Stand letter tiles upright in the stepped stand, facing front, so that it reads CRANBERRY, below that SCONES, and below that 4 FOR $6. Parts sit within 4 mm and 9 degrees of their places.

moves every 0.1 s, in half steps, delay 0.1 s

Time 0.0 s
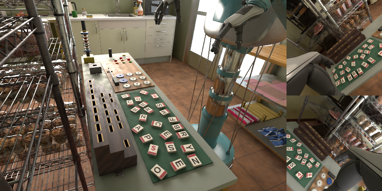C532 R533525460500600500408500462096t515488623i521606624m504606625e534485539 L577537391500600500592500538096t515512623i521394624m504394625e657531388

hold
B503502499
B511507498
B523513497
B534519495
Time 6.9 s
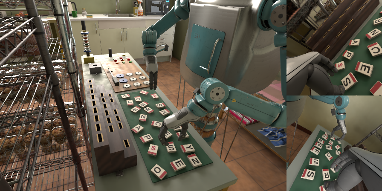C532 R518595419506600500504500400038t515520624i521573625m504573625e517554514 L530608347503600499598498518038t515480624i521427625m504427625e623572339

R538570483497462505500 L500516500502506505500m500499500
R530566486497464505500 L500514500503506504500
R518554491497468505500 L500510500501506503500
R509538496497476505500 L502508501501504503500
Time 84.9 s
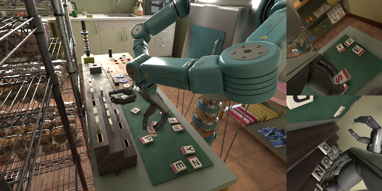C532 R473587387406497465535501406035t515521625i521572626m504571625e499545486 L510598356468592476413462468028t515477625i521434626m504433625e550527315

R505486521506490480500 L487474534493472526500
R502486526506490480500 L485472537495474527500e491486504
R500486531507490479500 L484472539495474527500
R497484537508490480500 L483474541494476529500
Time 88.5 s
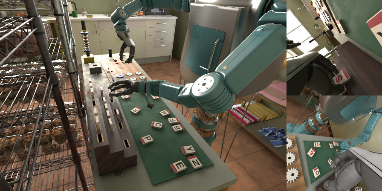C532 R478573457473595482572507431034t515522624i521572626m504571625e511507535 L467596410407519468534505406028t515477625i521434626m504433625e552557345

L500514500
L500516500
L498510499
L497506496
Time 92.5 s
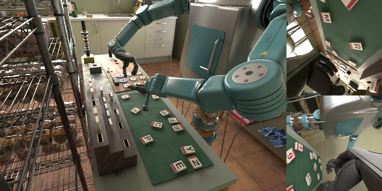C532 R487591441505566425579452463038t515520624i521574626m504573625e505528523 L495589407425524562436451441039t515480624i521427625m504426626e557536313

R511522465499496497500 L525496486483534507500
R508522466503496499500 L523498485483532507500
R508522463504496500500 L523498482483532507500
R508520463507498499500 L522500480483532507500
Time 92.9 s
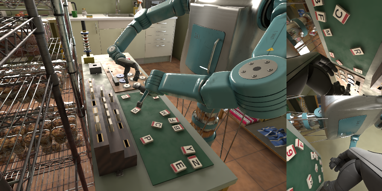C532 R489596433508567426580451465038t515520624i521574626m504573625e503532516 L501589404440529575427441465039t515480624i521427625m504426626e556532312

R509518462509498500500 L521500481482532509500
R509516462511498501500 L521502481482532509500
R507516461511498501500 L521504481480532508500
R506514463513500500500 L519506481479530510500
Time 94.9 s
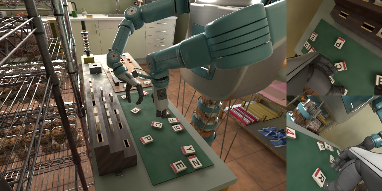C532 R493608406505595470580478445038t515520624i521574626m504573625e490526485 L519601384501583556480446581039t515480624i521427625m504426626e541513321

R501506489515502501500 L507514490472524510500
R501504489515502501500 L506514492472524510500
R503506490515502501500 L506516492471524508500
R500506491515502501500 L505516494471524508500e481516537
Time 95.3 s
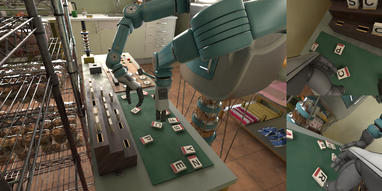C532 R493609405504598480580484442038t515520624i521574626m504573625e489523479 L520604381503592539496461592039t515480624i521427625m504426626e536512329

R500506491515500501500 L503516495471522508500e489536530
R500504491515500501500 L504516497471522508500e494548529
R501504494515502501500 L503516499471522508500e496550529
R502506496515502501500 L504516500471522508500e500552531
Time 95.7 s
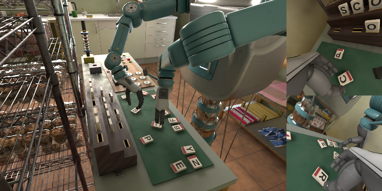C532 R493610404504600493579493439038t515520624i521574626m504573625e489521472 L521608380502599516516484597039t515480624i521427625m504426626e534521335

R500506496513502500500 L504516502471520508500e497542537
R500504496513502500500 L502512501475518505500e493524539
R501502498509502500500 L501510503480514503500
hold
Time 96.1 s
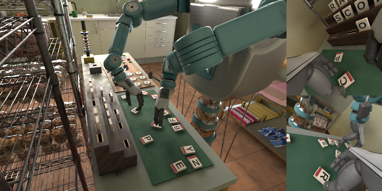C532 R493611403503600500578497438038t515520624i521574626m504573625e489520467 L521611379500600500527500596039t515480624i521427625m504426626e533527343

R500502500502500501500 L502502501497502501500
hold
hold
R500514500 L500514500
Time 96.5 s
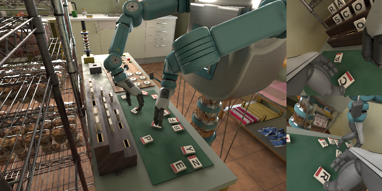C532 R493611403503600501578498438038t515520624i521574626m504573625e489519467 L521611379500600499528501596039t515480624i521427625m504426626e533527344

R501528498 L500528500
R501530498 L501532498
R498524499 L501526498
R500518500e506522501 L500518500
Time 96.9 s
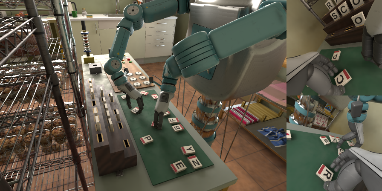C532 R493617403503600501578498438038t515520624i521574626m504573625e491524465 L521617379500600499528501596039t515480624i521427625m504426626e534530345

R502512501e504520505 L499510502
L500506500
hold
hold
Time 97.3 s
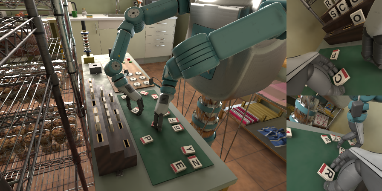C532 R493618403503600501578499438038t515520624i521574626m504573625e491526466 L521618379499600499528501596039t515480624i521427625m504426626e534531345

Rt501503500i500496500m500497500 Lt500497500i500502500m500503500
Rt500506500i500494500m500495500 Lt500495500i500504500m500506500
Ri500494500
Ri500493500m500495500 Lt500495500i500504500m500506500
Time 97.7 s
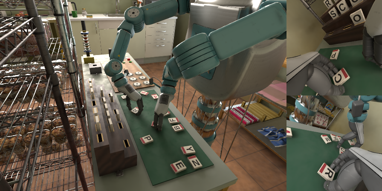C532 R493617403502600501578499438032t515522625i521568626m504569625e491526466 L521618379500600499528501596033t515478624i521430625m504431626e534531345

Rt500506500i500493500m500495500 Lt501495500i500504501m500506500
Rt501501500i500498500m500495500 Lt501495500m500506500
Rt501503500i499497499m499500500 Lt501499500i500505500m500501499
R500506500t501507498i499495498m500500499 Lt501497499i500502499m500502499
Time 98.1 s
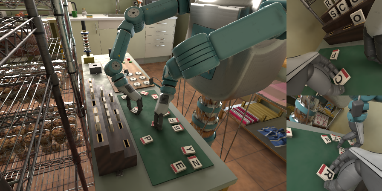C532 R493617403502600501578499438029t515522625i521565626m504566626e491526466 L521618379499600499528501596029t515478625i521434626m504435626e534531345

Lt501493499i500503499m500503499
Ri500495499m500498500
Rm500498500
R502502501 L500504500
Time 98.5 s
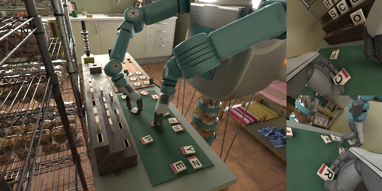C532 R493618403503600501578499438028t514522624i521565626m504566625e491526466 L521618379500600499528501596028t514478625i521434626m504435626e534531345

R502498501 L500498500
R502482501 L500484500
R500468500 L500468500
R500474500 L500474500
hold
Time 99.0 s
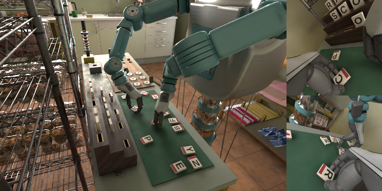C532 R493613403503600501578498438028t514522624i521565626m504566625e490523467 L521613379499600499528501596028t515477625i521434626m504435626e533528344

R500498500
L500500500
R500498500 L500498500500498500500
R500492500496498500500 L501492498506494501500
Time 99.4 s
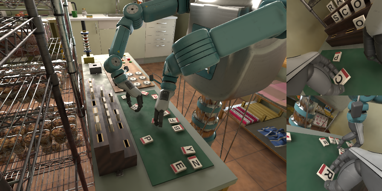C532 R493613403503600501578498438028t514522624i521565626m504566625e490522468 L521613379500600499528501596028t515477625i521434626m504435626e533528344

R500482500490498502500 L500486496515488501500
R501474503487496503500 L498482495521482502500
R502470505485496503500 L497478492526478502500
R502470505482496504500 L496476491529476501500
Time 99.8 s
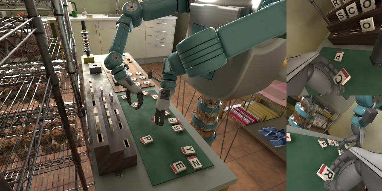C532 R494608403501600492580494440028t514522624i521565626m504566625e489520473 L521609379498599513516488598028t515477625i521434626m504435626e536526336

R500472504482498504500 L495474488529474501500
R502474505482498504500 L492476485529474501500
R502476505482500504500 L490476484529476501500
R503478504482502504500 L490476484529476501500
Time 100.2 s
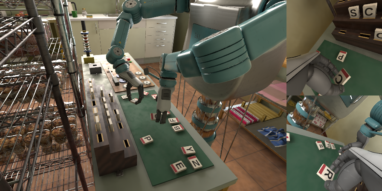C532 R494601404497597477581489442028t514522624i521565626m504566625e488518482 L519603376491593535496464593028t515477625i521434626m504435626e542523323

R503482504482502504500 L490478484530476502500
R500484504484502505500 L491478482530476502500t499494499
R500486504484504505500 L490480481528476503500
R501488503484504505500 L486480479528476503500
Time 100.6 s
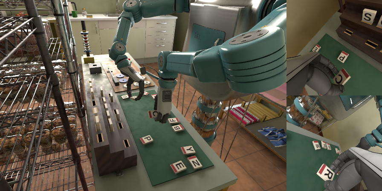C532 R494598404493594467580485442028t514522624i521565626m504566625e489518490 L516598373483585550483447583028t514477625i521434626m504435626e551521312

R498488499483506507500 L486480479529476501500
R496490498485506508500 L484480478529476501500
R496492498485508508500t500506500 L485480477528476503500
R497492496485508508500 L483480476529476504500
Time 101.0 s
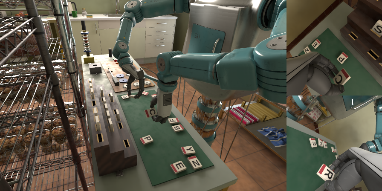C532 R493595403485588455578482440028t514522625i521565626m504566625e491520497 L512593369470571564469429564028t514477625i521434626m504435626e562520304

R496492495486508509500 L483482476529478504500
R496494495489510508500 L483484476529478501500
R495496493488510510500 L482484475529476501500
R493496492488510510500 L481484476530476502500
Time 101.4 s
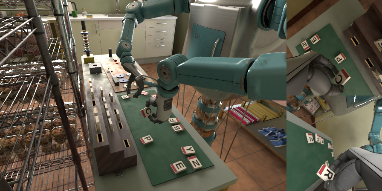C532 R491594402476583449575482436028t514522625i521565626m504566625e492522501 L508589364457555571461417541028t514477625i521434626m504435626e571520298

R495496493488510510500 L482484475529476504500
R493496492488512510500 L482486475528476503500
R494498490488512510500 L480486474528476503500
R492498489490512511500 L481486476528476503500
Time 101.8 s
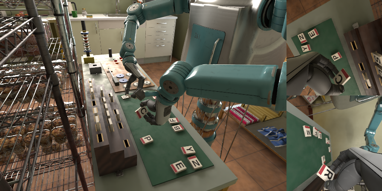C532 R490593400467577445571482432028t514522625i521565626m504566625e494524503 L504585359445541573458411518028t514477625i521434626m504435626e579521295

R492498489492510512500 L481488476530476502500
R492500489492510512500 L481488477530476502500
R492500489490512511500 L480488474528476503500
R492498489490512511500 L479490476528476503500
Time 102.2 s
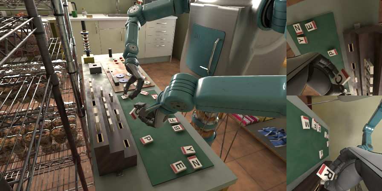C532 R487593398457570444567483427028t514522625i521565626m504566625e494527504 L499582354431525568459409491028t514477625i521434626m504435626e585523294

R492500489492512512500 L480490478530476502500
R492500489492512512500 L480490478530476502500
R492500489492512512500 L481492477529478504500
R492502489492512512500 L481492479528478503500
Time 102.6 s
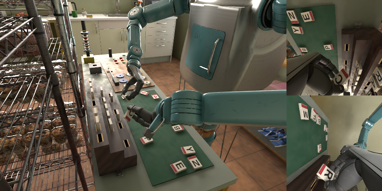C532 R485592395446563444561484423028t514522625i521565626m504566625e495529503 L494579349420509559464414465028t514477625i521434626m504435626e588527295

R492502489492510512500 L481492481528476503500
R492502489494510512500 L479492480529476504500
R492502489494512512500 L481494481530476502500
R492502489491512513500 L480496483530476502500
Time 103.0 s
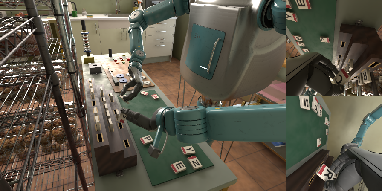C532 R483592393435553446556485418028t514522625i521565626m504566625e496533501 L489577343410495542475425439028t514477625i521434626m504435626e591532296

R491504491493512514500 L480496483528476503500
R491504491494512512500 L481496484528476503500
R491504491494512512500 L481496484530476502500
R491504491494512512500 L481498485530476502500
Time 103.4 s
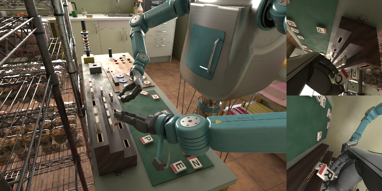C532 R481593391427545449550485415028t514522625i521565626m504566625e498538499 L485576339404487526487438423028t514477625i521434626m504435626e594539299

R493504492494512512500 L481500488529478504500
R493506492494510512500e506520485 L483500489528478503500
R491506491493510514500 L483500489529476501500t501494499
R490506493494512512500 L482500491530476502500
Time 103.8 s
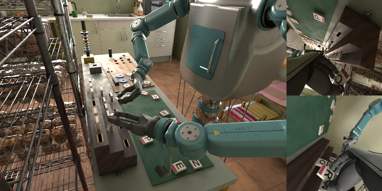C532 R478594389418534454544485411028t514522625i521565626m504566625e499543496 L480576336402482503505458409028t514477625i521434626m504435626e596547303

R492506494494512512500 L482502491529476504500
R494508495494510512500 L482504491528476503500
R495508493494510515500 L483506494529476501500
R492506494494512515500 L484506496530476502500
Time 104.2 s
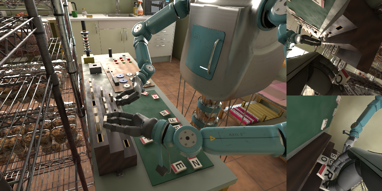C532 R476595388412524460538486409028t514522625i521565626m504566625e502548493 L476577333403482482522479405028t515477625i521434626m504435626e597557311

R492506494494512512500 L486506497528478503500
R493506496495508511500 L488506498524480501500
R497506496498506508500 L492504498518486500500
L496502500509492500500
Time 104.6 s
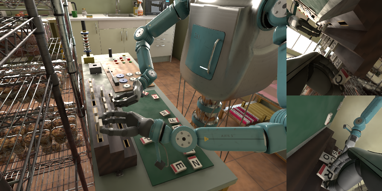C532 R475595387408516464534485407028t514522625i521565626m504566625e504552489 L474578332407485468534494406028t515477625i521434626m504435626e597565320

R500502500499502502500
hold
hold
R501508498 L500508500500502504500
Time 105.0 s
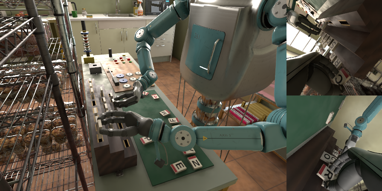C532 R475596387408515465533485407028t514522625i521565626m504566625e505552489 L474578332407484467534495406028t515477625i521434626m504435626e597565321

R501516498498502499500 L502516501500502509500
R501516498 L502518501501502507500
R498510499 L501514503
R497506501 L504508500
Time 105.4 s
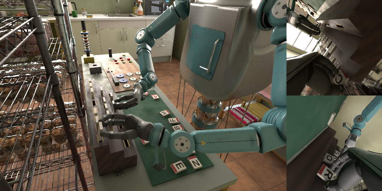C532 R475598387407515465532484407028t514522625i521565626m504566625e506554488 L474581332407481468533496406028t515477625i521434626m504435626e596567324

R496506503501500503500 L506504497
R501508503503498511500 L501502498498500490500
R506512501505498516500e502504488 L496502500498498481500
R505510498503500513500 L496502500499498484500
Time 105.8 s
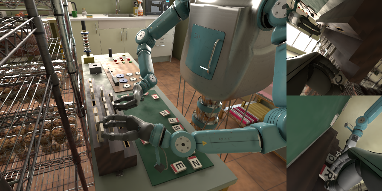C532 R475600387407509465534489407028t514522625i521565626m504566625e506555487 L475582332406488467534493406028t515477625i521433626m504435626e597565321

L498502499
hold
hold
R501502498506498501500 L497502501499500497500
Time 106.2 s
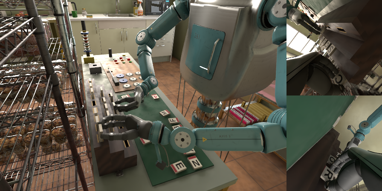C532 R475600387407508465534490407028t514522625i521565626m504566625e507555486 L474582332406490467533492406028t515477625i521433626m504435626e597564320

R502504496512498504500t501505499i500497499 L496502500499500493500t500496499m500502499
R501504498512500504500t500502500i500499500m500499500 L497502501499500493500t500499500i500501500m500501500
R501504498508500502500t500499500i500501500m500501500 L498504499500500496500t500501500i500499500m500499500
R500504500t500499500i500501500m500502500 L500504500t500501500i500498500m500498500
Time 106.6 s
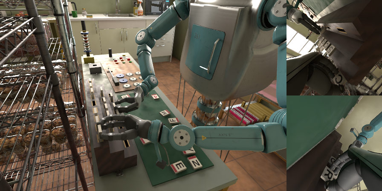C532 R476601387407508465535497406030t514521625i521566626m504566625e506554486 L474583332406494467533491406030t515479625i521433626m504434626e596563318

R502504501t500498500i500502500m500503500 L502500501t500502500i500498500m500498500
R508500502t500498500i500503500m500504500 L508496502t500502500i500497500m500497500
R515492506t500496500i500504500m501506501 L514490503t500503500i500496500m500496500
R524478510t500499500i500505500m500505500 L525478508t501500500m500495500
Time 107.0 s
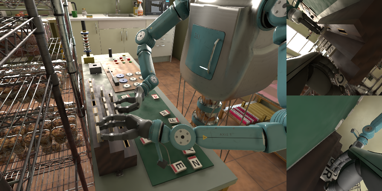C532 R477600387407509465535497406035t514519625i521568626m504570625e506554487 L475582332406494467533491406035t515480625i522430626m504431626e598563318

R532470512501500498500t501502500m500502500 L533470510500502500500t500498500i500499500
R532474508504500488500i500503500m500501500 L533474510494512499500
R525482504508500475500m500501500 L531486509487520495500m500500499
R529488497512500468500e481476506 L530494507482526495500
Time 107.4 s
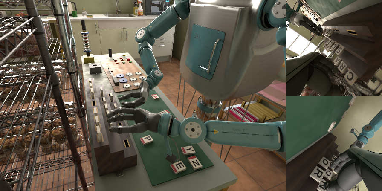C532 R484596389408518466534497406037t514520625i521573626m504572626e505552491 L482577335403494475526486404036t515479625i521428626m504428626e603557311

R535490493513500466500t501501499i500500499e479474493 L534500508482530495500
R542494488514500464500 L536506509480530494500
R546496485514500464500 L535510511479530493500e494440459
R550500481514500464500 L537514512479528493500e493444465
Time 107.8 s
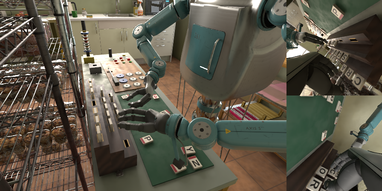C532 R493595387416544469534497406036t515521624i521572625m504573626e501548489 L489578338400496497504471404035t515479625i521428626m504428625e603544301

R554504478515500463500 L539516511476526494500
R559506477513500462500 L542516510474526493500
R562506476512500463500 L542516510475526492500
R564508477514500464500 L542516510475524492500
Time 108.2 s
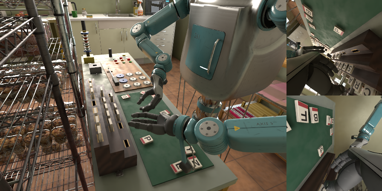C532 R506597383431568474533498406036t515521624i521573625m504573626e499546481 L498582341401502516485455412035t515479625i521428626m504428625e603534296

R564508477515500463500e496492451 L542516510473522491500
R566510478513502462500e499492454 L542514510473522491500
R566510480512502463500 L541512508474522489500
R566512482512500463500 L537510506472522488500
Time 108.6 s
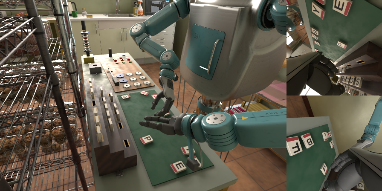C532 R520600378452586482532498405036t515521624i521573625m504573626e499545471 L507585344406513530468440426035t515479625i521428626m504428625e603526293

R563514483512498463500 L535510507472522488500
R557516486512500463500 L529508506472520488500
R552520491512500463500 L525506504472520488500
R542526492512500463500 L519504503472520488500
